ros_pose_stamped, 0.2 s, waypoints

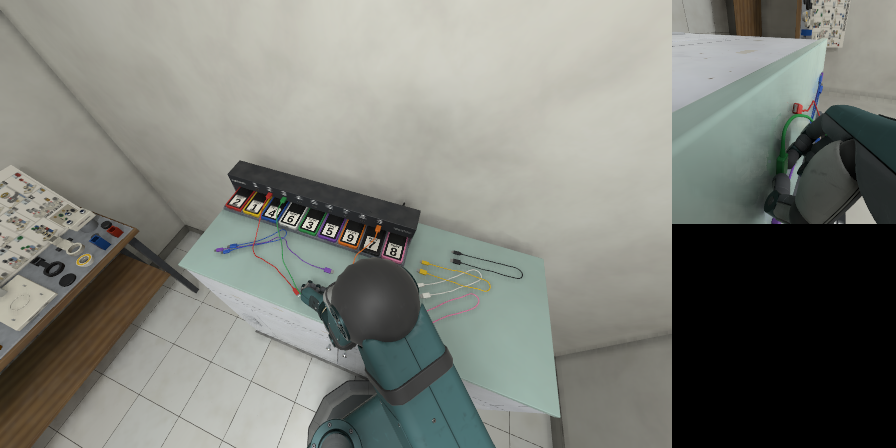R 82 525 3, 53 55 -65, -70 71 3, 0, tips 17 36 106, 18 59 106, 7 43 69. Base. Head 60 55. Camera -24 236 784, 29 50 -82, 87 -50 0
pose: {position: {x: 0.0822, y: 0.5248, z: 0.0028}, orientation: {x: -0.340, y: 0.842, z: 0.170, w: 0.383}}
gripper: {position: 0.0003}
thumb: {thumb_x: 0.0169, thumb_y: 0.0360, thumb_z: 0.1058}
index: {index_x: 0.0184, index_y: 0.0592, index_z: 0.1062}
middle: {middle_x: 0.0067, middle_y: 0.0435, middle_z: 0.0693}
base: {forward: 0.0000, left: 0.0000, turn_left: 0.000}
head: {pan: 1.049, tilt: 0.960}

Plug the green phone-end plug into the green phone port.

pose: {position: {x: 0.0824, y: 0.5254, z: 0.0182}, orientation: {x: -0.348, y: 0.840, z: 0.160, w: 0.383}}
gripper: {position: 0.0000}
thumb: {thumb_x: 0.0194, thumb_y: 0.0510, thumb_z: 0.0968}
index: {index_x: 0.0209, index_y: 0.0457, index_z: 0.0992}
middle: {middle_x: 0.0067, middle_y: 0.0434, middle_z: 0.0663}
